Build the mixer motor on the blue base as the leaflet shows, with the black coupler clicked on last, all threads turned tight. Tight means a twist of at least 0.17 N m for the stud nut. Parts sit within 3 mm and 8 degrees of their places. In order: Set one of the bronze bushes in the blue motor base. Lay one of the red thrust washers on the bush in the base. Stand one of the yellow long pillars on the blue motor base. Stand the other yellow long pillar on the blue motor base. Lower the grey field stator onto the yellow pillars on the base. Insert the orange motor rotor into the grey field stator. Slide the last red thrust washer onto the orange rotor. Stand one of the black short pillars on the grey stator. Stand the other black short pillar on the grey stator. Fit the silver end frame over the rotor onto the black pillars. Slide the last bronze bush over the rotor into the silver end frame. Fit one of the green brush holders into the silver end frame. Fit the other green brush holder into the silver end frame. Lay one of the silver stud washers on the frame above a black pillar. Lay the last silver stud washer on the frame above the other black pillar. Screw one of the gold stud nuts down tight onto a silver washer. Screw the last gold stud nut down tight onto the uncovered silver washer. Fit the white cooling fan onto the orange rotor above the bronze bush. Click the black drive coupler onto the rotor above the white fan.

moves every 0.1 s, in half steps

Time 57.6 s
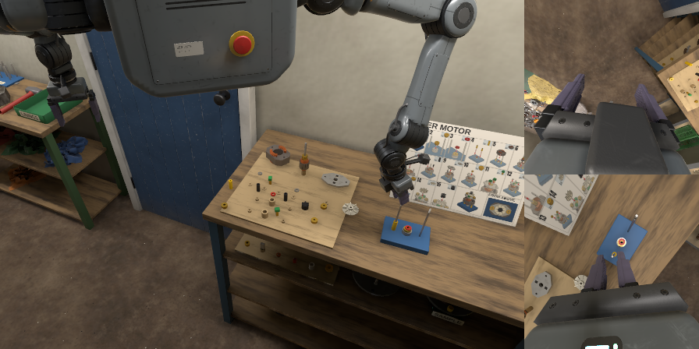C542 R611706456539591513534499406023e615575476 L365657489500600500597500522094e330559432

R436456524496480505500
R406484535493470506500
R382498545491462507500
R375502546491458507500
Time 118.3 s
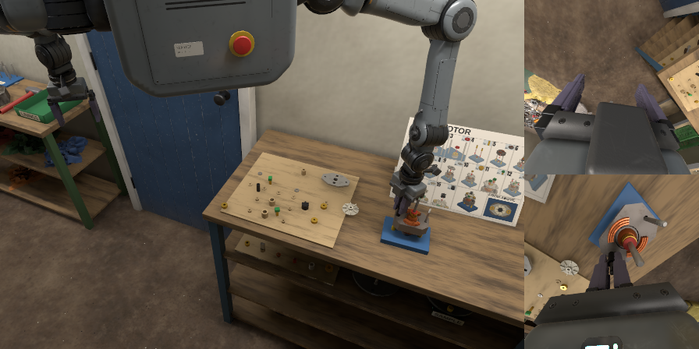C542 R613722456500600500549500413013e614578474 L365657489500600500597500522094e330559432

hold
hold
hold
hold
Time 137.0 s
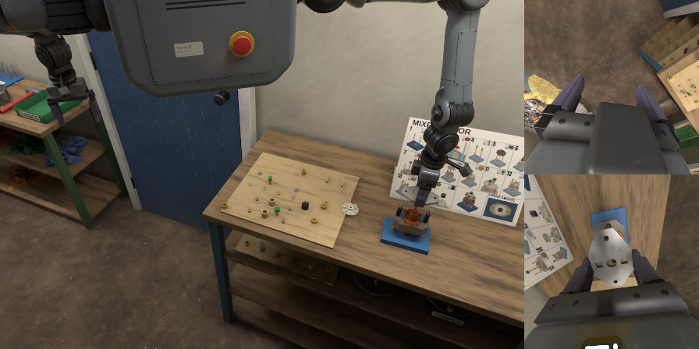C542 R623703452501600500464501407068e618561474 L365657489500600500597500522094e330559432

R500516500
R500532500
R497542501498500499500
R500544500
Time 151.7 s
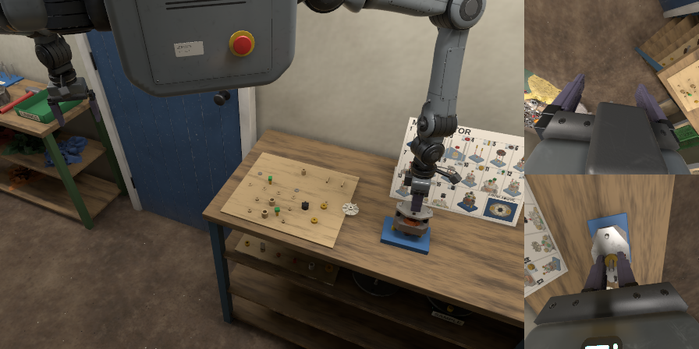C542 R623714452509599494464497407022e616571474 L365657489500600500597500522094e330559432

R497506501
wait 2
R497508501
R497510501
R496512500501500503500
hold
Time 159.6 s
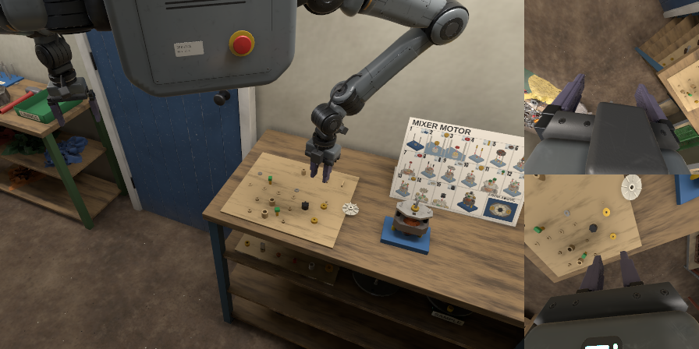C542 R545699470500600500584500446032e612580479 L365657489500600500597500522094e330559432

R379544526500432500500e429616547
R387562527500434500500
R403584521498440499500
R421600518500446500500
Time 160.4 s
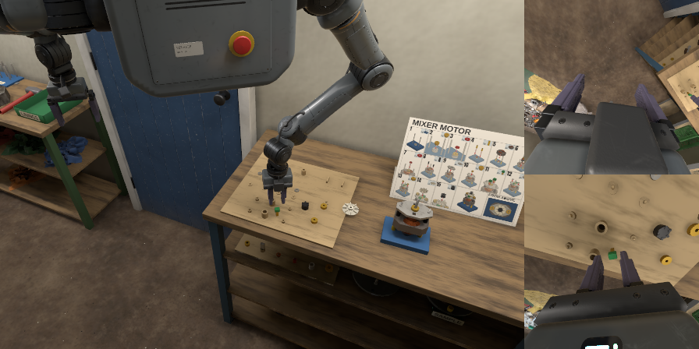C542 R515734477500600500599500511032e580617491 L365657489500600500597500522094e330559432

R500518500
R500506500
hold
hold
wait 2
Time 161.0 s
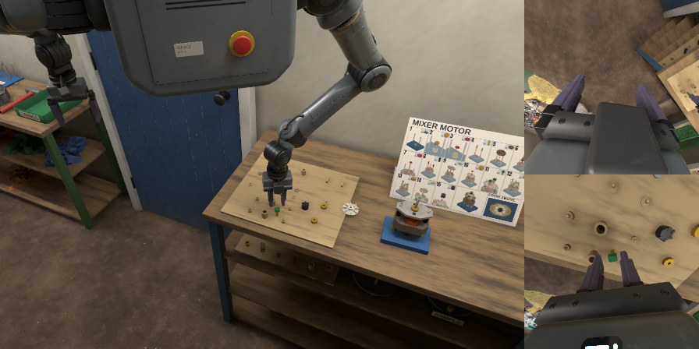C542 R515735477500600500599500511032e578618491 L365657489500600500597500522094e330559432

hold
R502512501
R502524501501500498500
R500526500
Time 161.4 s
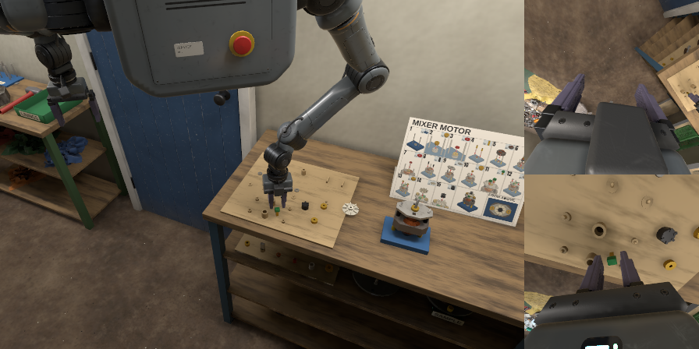C542 R516739477501600500599499511032e577619490 L365657489500600500597500522094e330559432

R500520500500500500480
R500512500
R501506498
hold
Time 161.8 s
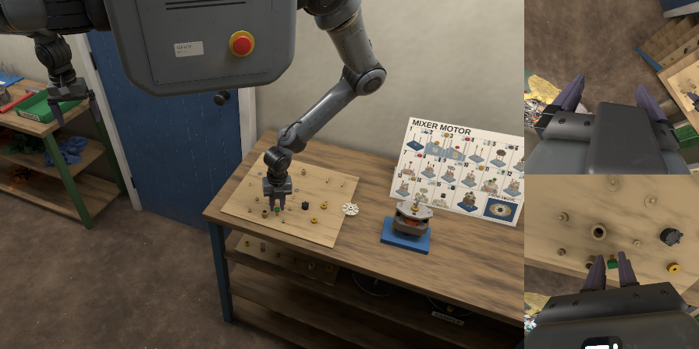C542 R516741477501600500599500511018e575620490 L365657489500600500597500522094e330559432

hold
hold
hold
R502500501500500500494
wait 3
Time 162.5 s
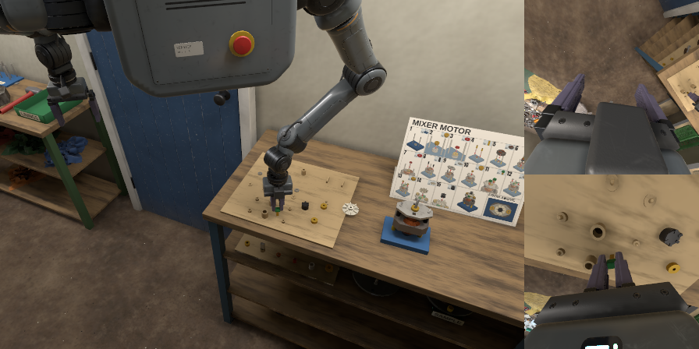C542 R516741477500600500599500511017e575620490 L365657489500600500597500522094e330559432

R499484502
R500464500
R506436500
R512410496500504500500
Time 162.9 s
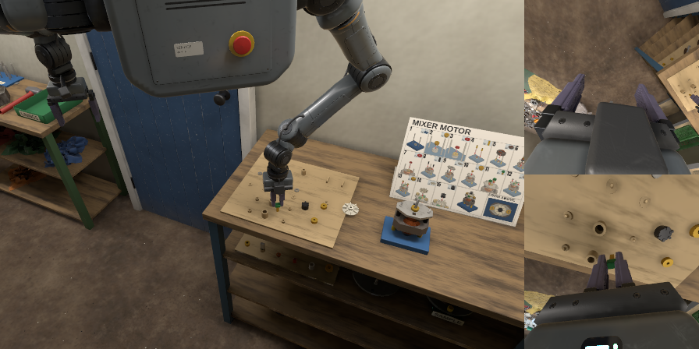C542 R516733477500600500599500511017e580617491 L365657489500600500597500522094e330559432

R532392496500508500500
R552386493500510500500
R575394490500512500500
R592408486500512500500
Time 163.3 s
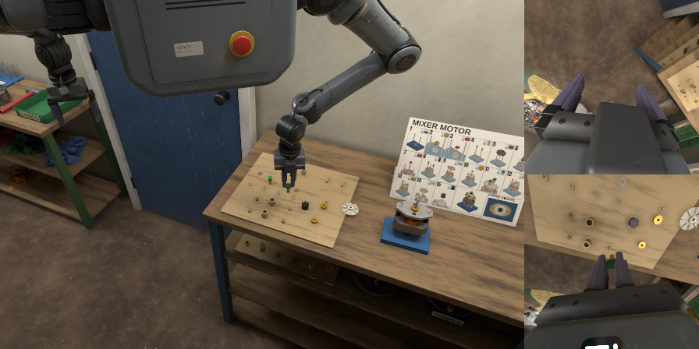C542 R527709475500600500600500504017e597601489 L365657489500600500597500522094e330559431

R607430481500514500500
R619448479500516500500
R626468478500516500500
R629482479500516500500
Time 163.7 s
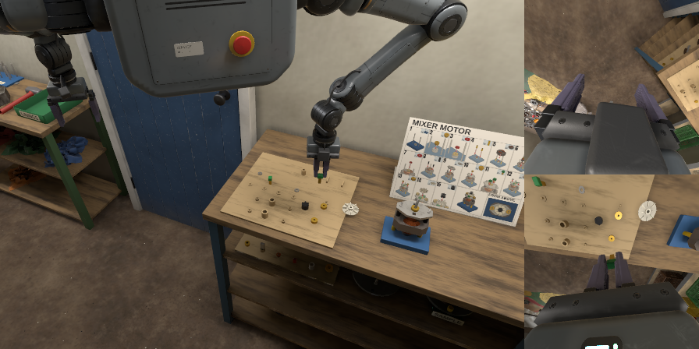C542 R553697471500600500600500492017e613576481 L365657489500600500597500522094e330559431

R631492480500516500500
R634498479500514500500
R631500480502514501500
R629500479500516500500
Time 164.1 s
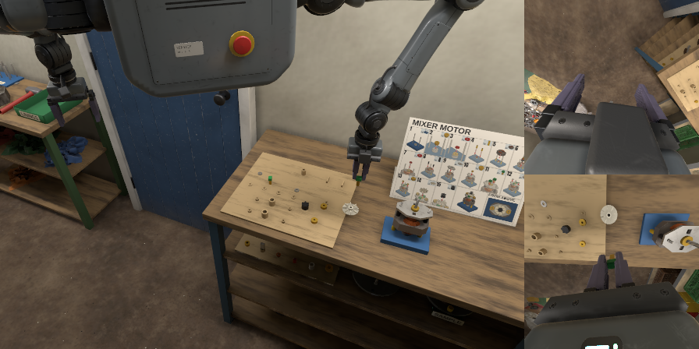C542 R582696466500600500598500481017e618558475 L365657489500600500597500522094e330559432

R630500478500516500500
R630500478500514500500
R628500479500514500500
R618504481500514500500
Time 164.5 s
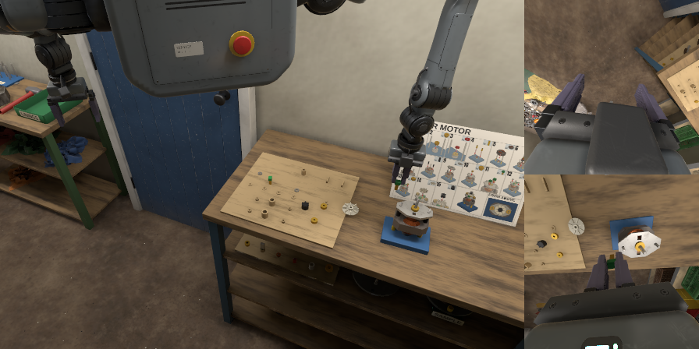C542 R611696461500600500595500469017e618552474 L365657489500600500597500522094e330559432

R590524487500510500500
R558544491501506498500
R526546495
R507536499
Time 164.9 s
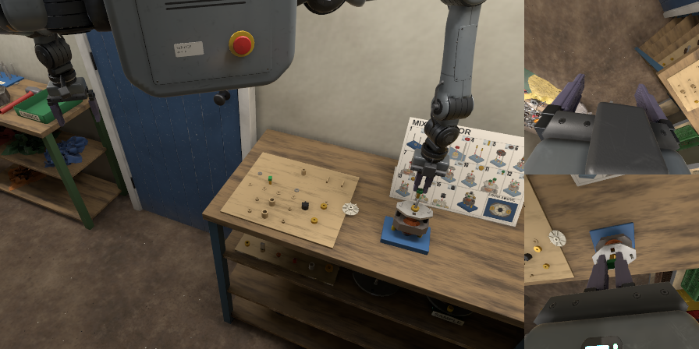C542 R625703459500600500593500464017e618560474 L365657489500600500597500522094e330559432

R500520500500500500500
hold
hold
hold
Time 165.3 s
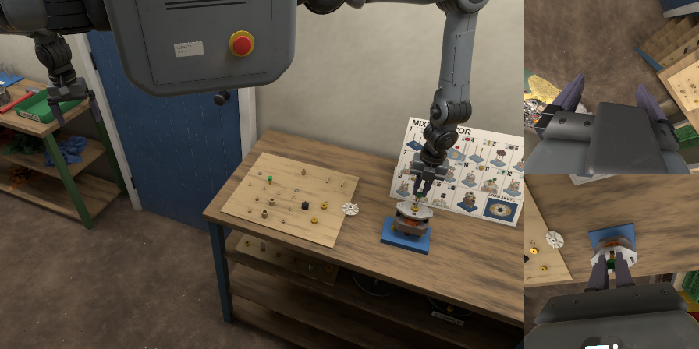C542 R625706459500600500593500464017e618562474 L365657489500600500597500522094e330559432

hold
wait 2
R500510500
R500518500
R498522499500502500500
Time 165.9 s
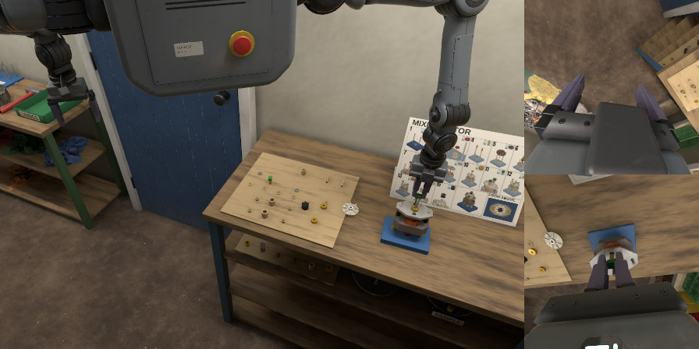C542 R625708459500600500593500464017e618564474 L365657489500600500597500522094e330559432

R498522499
R500520500
R499518502
R500518500
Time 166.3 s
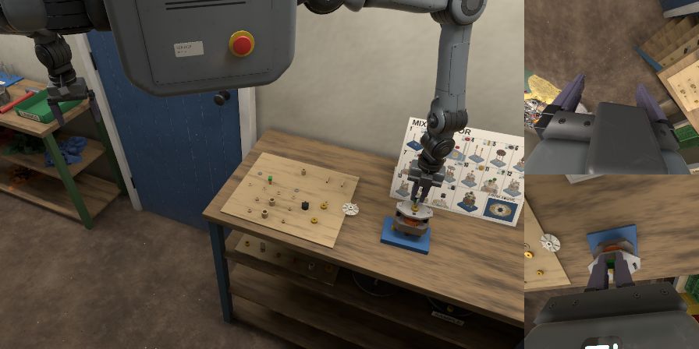C542 R625713459500600500593500463017e617569474 L365657489500600500597500522094e330559432

R498520499
R500514500e495516507
R500508500
hold
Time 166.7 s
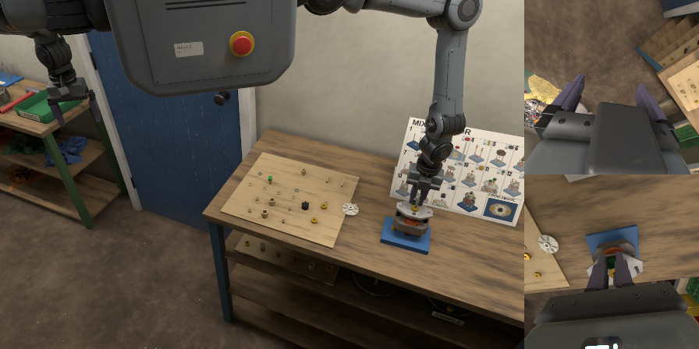C542 R625715459500600500593500463017e616572475 L365657489500600500597500522094e330559432

hold
hold
hold
R500502500500500500510
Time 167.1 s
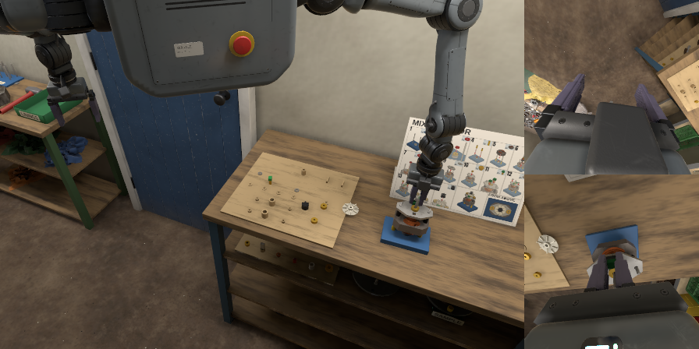C542 R625715459500600500593500463017e616572475 L365657489500600500597500522094e330559432

hold
hold
hold
hold
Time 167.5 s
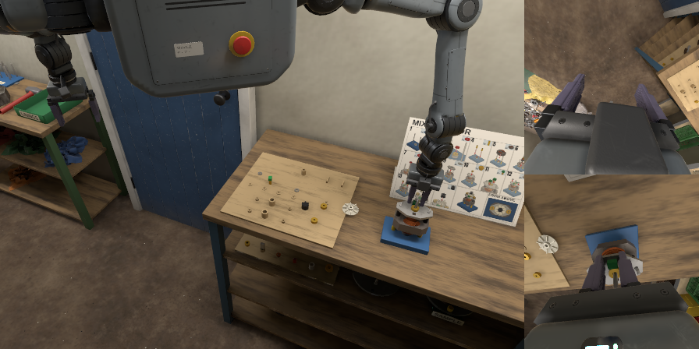C542 R625716459500600500593500463027e616573475 L365657489500600500597500522094e330559432

hold
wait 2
R500484500
R497466501500498500500
R491448507500494500500
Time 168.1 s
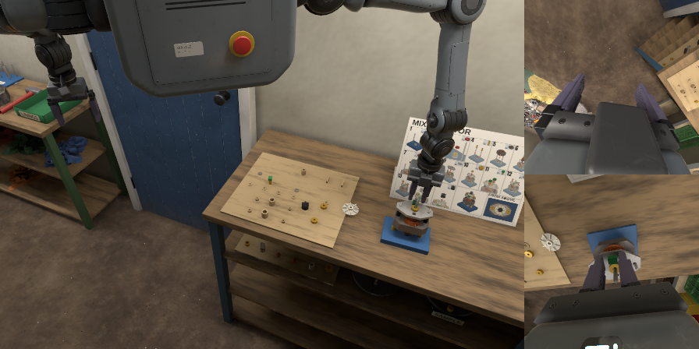C542 R625710459500600500594500465027e617569475 L365657489500600500597500522094e330559432

R472440515500488500504
R441458532500474500500
R410484545500460500500
R389498556500452500500
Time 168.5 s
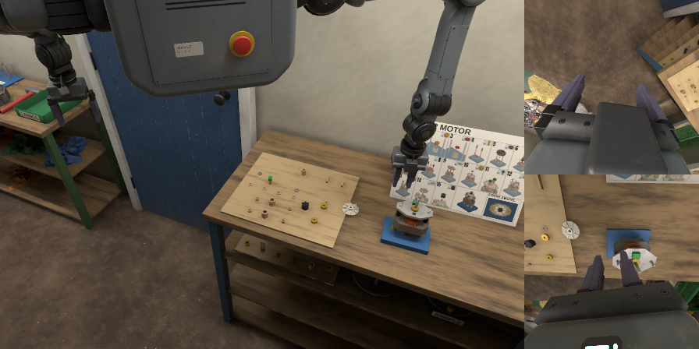C542 R610703467500600501599500487031e618558475 L365657489500600500597500522094e330559432

R381500557498448499500
R380502561500446500500
R380504561499446502500
R381506559499446502500
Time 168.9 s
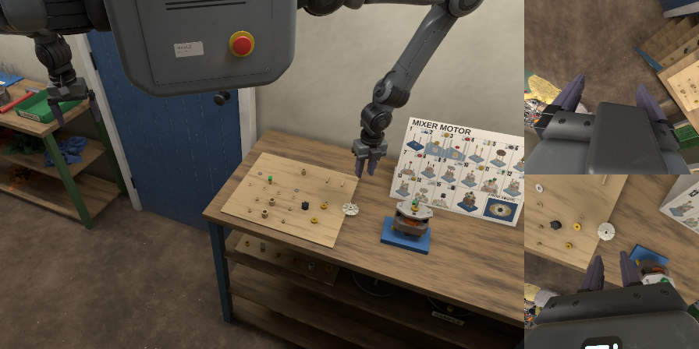C542 R583703481500600500596500529031e617563478 L365657489500600500597500522094e330559432

R378510560500446500500
R378518560500446500500
R380524561500446500500e458578554
R385530559500446500500
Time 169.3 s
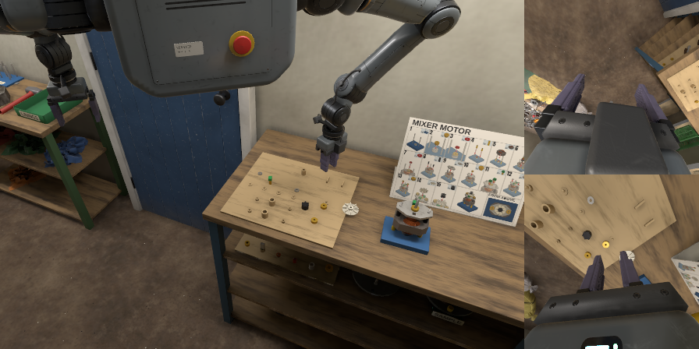C542 R556708494500600500575500566031e610579487 L365657489500600500597500522094e330559432

R385536559500446500500
R387542555498448499500
R388548558500448500500
R389554556500446500500
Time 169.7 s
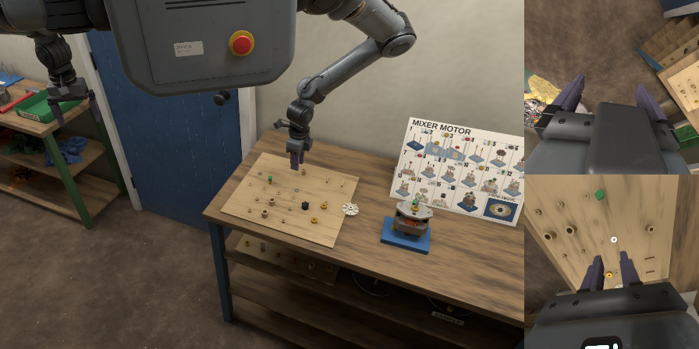C542 R531718508500600500542500591031e593597500 L365657489500600500597500522094e330559432

R394556552500448500500
R411560543500458500500
R433564533500468500500
R462554519500480500500
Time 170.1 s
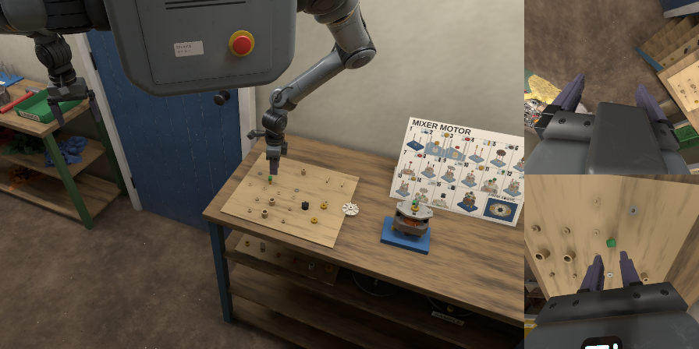C542 R513732516500600500513500599031e571610509 L365657489500600500597500522094e330559432

R486538507
R500518500
R500504500
R502500501
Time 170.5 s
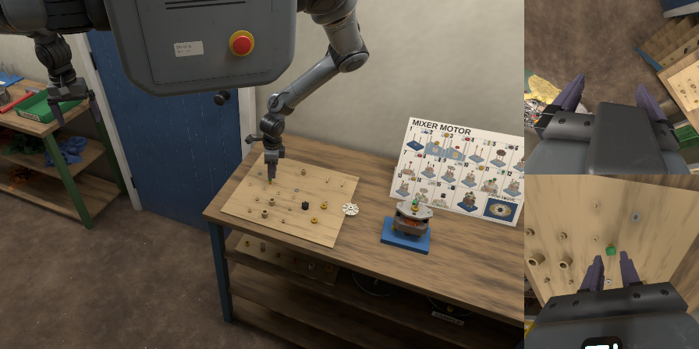C542 R512735517500600500511500599031e566612509 L365657489500600500597500522094e330559432

R502500501
hold
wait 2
R500514500500498500500
R501526498
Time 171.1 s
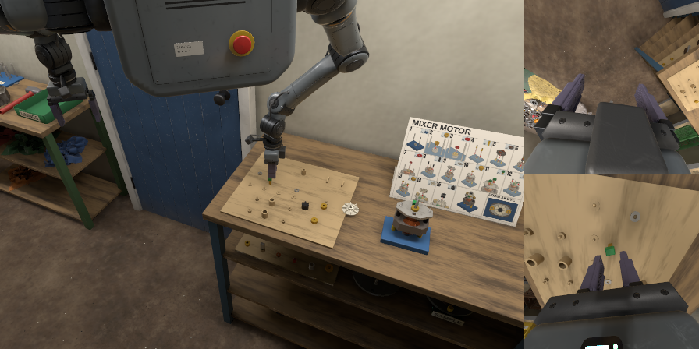C542 R513736517500600500511500599031e566613509 L365657489500600500597500522094e330559432

R497526497
R498522499500500500481
R500514500
hold
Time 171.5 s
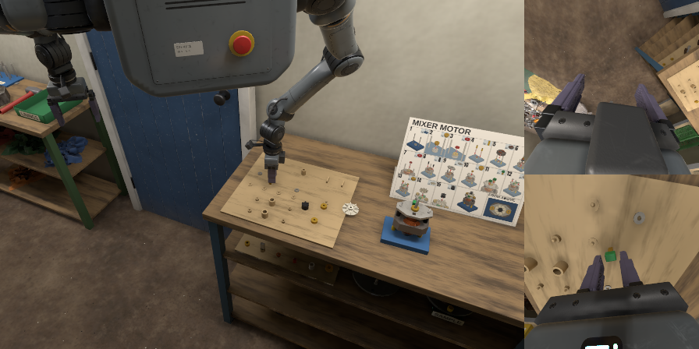C542 R512741517500600500511500599031e563615508 L365657489500600500597500522094e330559432

R500500500
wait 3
R500500500500500500494
hold
hold
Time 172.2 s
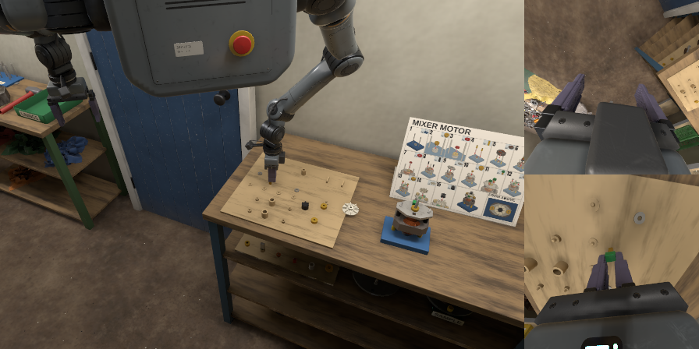C542 R512741517500600500511500599017e563615508 L365657489500600500597500522094e330559432

R500484500
R500464500
R507434499500504500500
R515406491500510500500
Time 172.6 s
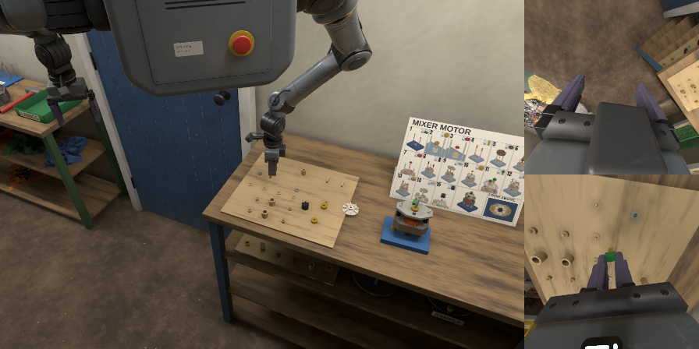C542 R513730516500600500513500599017e568611509 L365657489500600500597500522094e330559432

R532390481500522500500
R550386468500534500500
R569396457500542500500
R582410447498548499500
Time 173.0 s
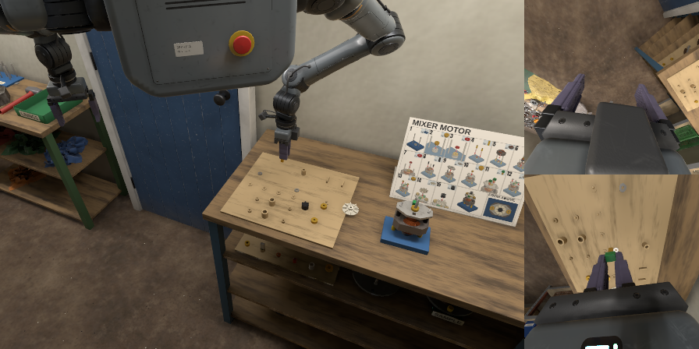C542 R525706508500600501539499592017e588599506 L365657489500600500597500522094e330559432

R595430437497552501500
R603450432500552500500
R610468426500554500500
R611484424497554501500
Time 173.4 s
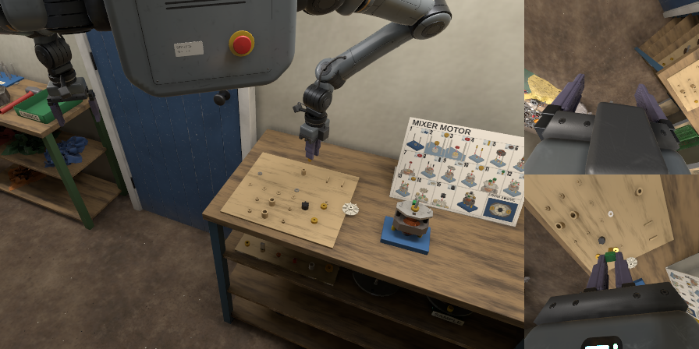C542 R548696493500600500573500569017e608581491 L365657489500600500597500522094e330559432

R615494426499552502500
R614498428500550500500
R614500428500550500500
R614500428500550500500
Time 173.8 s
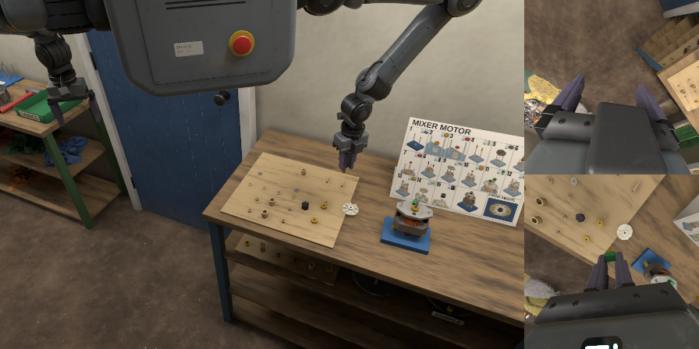C542 R574696476499600499593501535017e617563478 L365657489500600500597500522094e330559432

R615500426500550500500
R614500428500550500500
R612500427500550500500
R612500427501550498500
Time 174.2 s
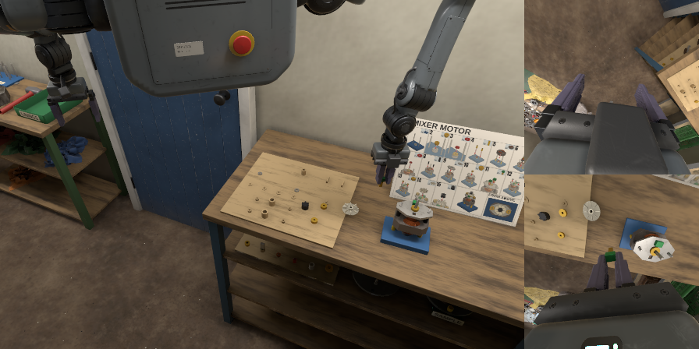C542 R599696459499600500600501497017e618554474 L365657489500600500597500522094e330559432

R609502430501548498500
R600506435500546500500
R577522449500536500500
R550540467500522500500
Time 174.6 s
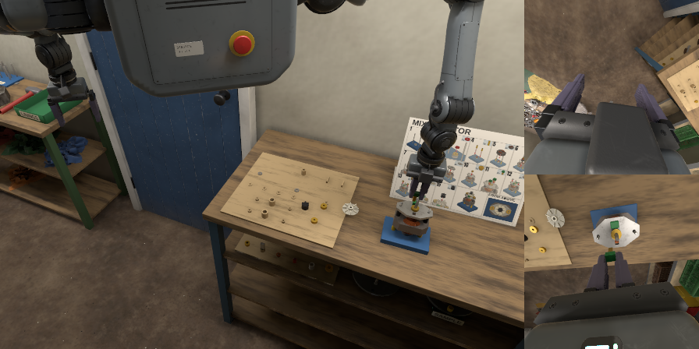C542 R619699446499600500594501467017e618557473 L365657489500600500597500522094e330559432

R522546483500510500500
R506538496
R500522500
hold
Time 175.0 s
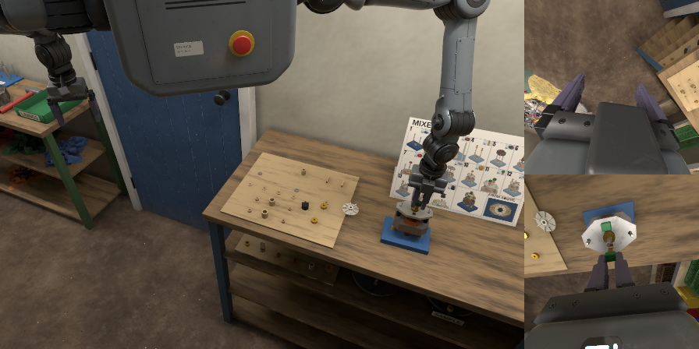C542 R620706445499600500593501464017e618566473 L365657489500600500597500522094e330559432

hold
hold
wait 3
R500508500
R500518500499502502500
